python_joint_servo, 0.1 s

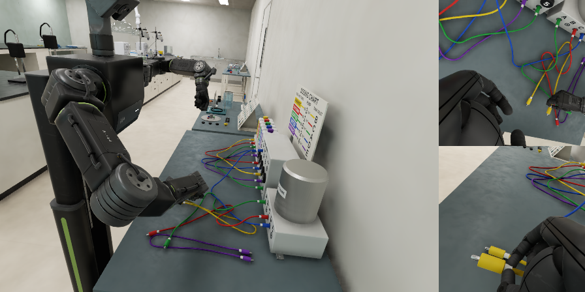R joints 58 42 -101 105 97 -36 -24, 318 -41 63, -41 8 -91, 22 98 -1, 0, tips 15 30 91, 16 44 92, 6 38 52, -9 36 47, -18 35 43. L joints 82 98 -78 129 126 -71 87, 327 246 366, -26 -91 -32, -43 -18 88, 11, tips 14 -23 91, 14 -56 92, 6 -37 62, -9 -33 55, -18 -33 50. Torso joints 872. Base. Camera 457 -748 628, -2 91 -41, 99 6 9
right.servo_j([1.018, 0.737, -1.767, 1.836, 1.699, -0.635, -0.412])
right.gripper.move(0.000)
right.move_thumb(0.015, 0.030, 0.091)
right.move_index(0.016, 0.044, 0.092)
right.move_middle(0.006, 0.038, 0.052)
right.move_ring(-0.009, 0.036, 0.047)
right.move_little(-0.018, 0.035, 0.043)
left.servo_j([1.438, 1.717, -1.366, 2.257, 2.193, -1.235, 1.517])
left.gripper.move(0.011)
left.move_thumb(0.014, -0.023, 0.091)
left.move_index(0.014, -0.056, 0.092)
left.move_middle(0.006, -0.037, 0.062)
left.move_ring(-0.009, -0.033, 0.055)
left.move_little(-0.018, -0.033, 0.050)
torso.move(0.872)
base.move(0.000, 0.000, 0.000)

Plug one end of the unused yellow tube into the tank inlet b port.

right.servo_j([1.070, 0.753, -1.779, 1.881, 1.559, -0.566, -0.119])
right.move_thumb(0.015, 0.038, 0.087)
right.move_index(0.017, 0.037, 0.089)
right.move_middle(0.006, 0.037, 0.053)
right.move_ring(-0.009, 0.037, 0.047)
right.move_little(-0.018, 0.034, 0.044)
left.servo_j([1.437, 1.717, -1.367, 2.258, 2.192, -1.234, 1.517])
left.gripper.move(0.012)
left.move_index(0.014, -0.057, 0.092)
left.move_middle(0.006, -0.036, 0.062)
left.move_ring(-0.009, -0.034, 0.055)
